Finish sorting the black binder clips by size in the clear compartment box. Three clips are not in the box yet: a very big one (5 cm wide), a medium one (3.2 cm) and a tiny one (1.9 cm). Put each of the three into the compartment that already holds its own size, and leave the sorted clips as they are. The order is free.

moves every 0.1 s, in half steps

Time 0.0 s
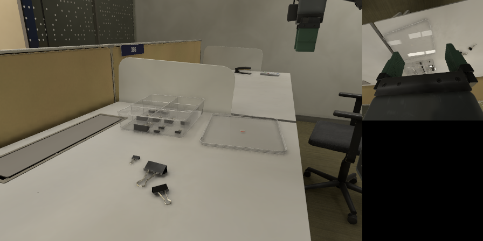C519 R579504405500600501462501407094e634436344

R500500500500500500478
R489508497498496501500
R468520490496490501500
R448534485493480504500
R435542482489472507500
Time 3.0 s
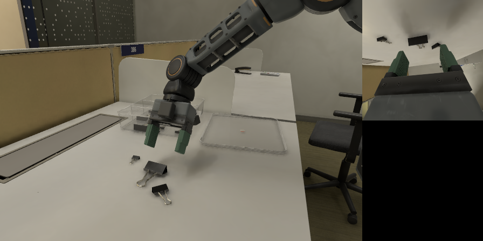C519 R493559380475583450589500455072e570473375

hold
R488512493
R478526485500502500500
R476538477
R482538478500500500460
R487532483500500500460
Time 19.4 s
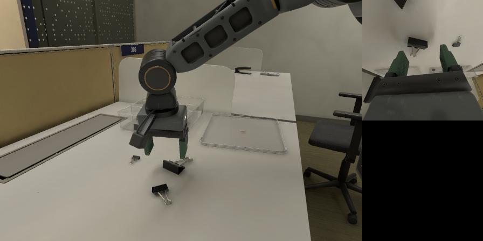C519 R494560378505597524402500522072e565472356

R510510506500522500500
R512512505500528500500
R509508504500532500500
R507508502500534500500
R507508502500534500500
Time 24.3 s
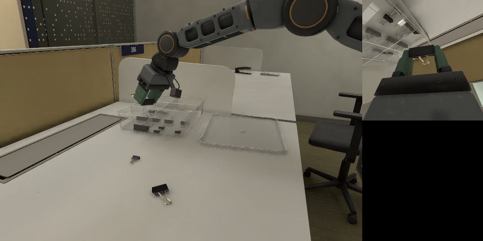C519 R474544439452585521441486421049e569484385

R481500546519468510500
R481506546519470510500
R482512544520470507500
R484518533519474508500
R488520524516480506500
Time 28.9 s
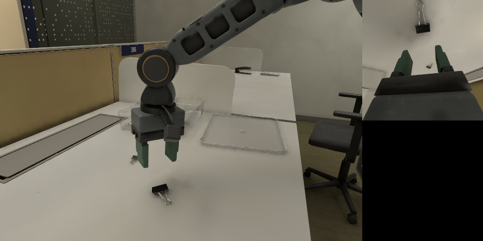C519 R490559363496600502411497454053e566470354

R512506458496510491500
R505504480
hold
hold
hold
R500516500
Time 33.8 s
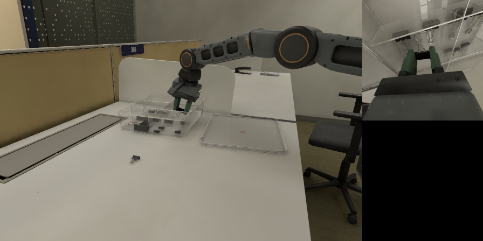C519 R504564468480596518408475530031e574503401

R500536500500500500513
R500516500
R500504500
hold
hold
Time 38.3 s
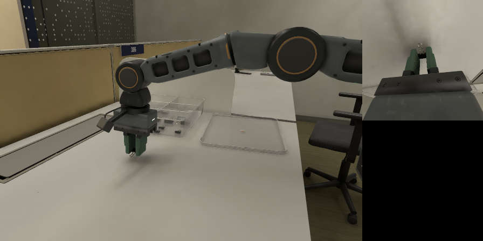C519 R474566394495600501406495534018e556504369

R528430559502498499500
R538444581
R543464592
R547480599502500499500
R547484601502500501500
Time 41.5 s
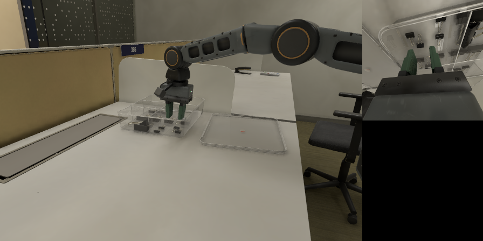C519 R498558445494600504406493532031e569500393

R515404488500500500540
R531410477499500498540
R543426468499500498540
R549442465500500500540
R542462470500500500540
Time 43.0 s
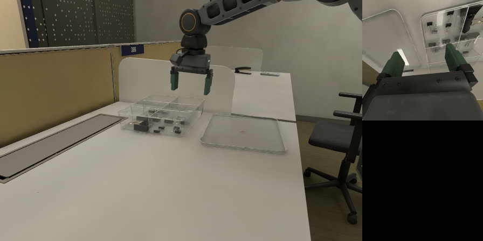C519 R511536436494600504406493532094e579469385

hold
hold
hold
hold
hold
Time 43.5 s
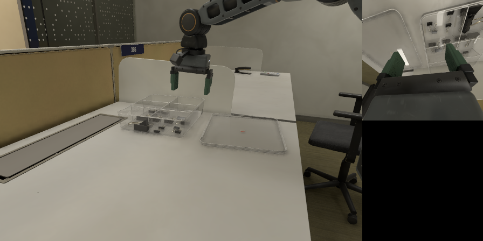C519 R511537436494600504406493532094e579469385

done
